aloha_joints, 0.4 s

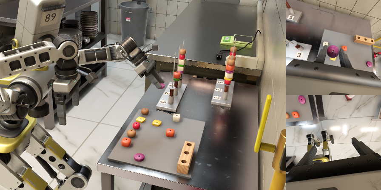R joints 7 129 27 114 -40 99 -144, 279 -292 276, 0 0 -100, 0 -100 0, 110. L joints 85 41 -60 113 -122 92 53, 528 139 199, 70 -12 -70, -16 -99 0, 37. Torso joints 236. Base. Camera 603 -1158 812, -10 88 -46, 99 14 5
[1.480, 0.708, -1.043, 1.969, -2.134, 1.597, 0.933, 0.34, 0.124, 2.254, 0.471, 1.994, -0.691, 1.732, -2.513, 1.00, 0.236, 0.000, 0.000, 0.000]

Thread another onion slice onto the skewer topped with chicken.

[1.494, 0.964, -0.901, 1.976, -1.938, 1.583, 0.720, 0.32, 0.124, 2.255, 0.471, 1.994, -0.691, 1.732, -2.513, 1.00, 0.236, 0.000, 0.000, 0.000]
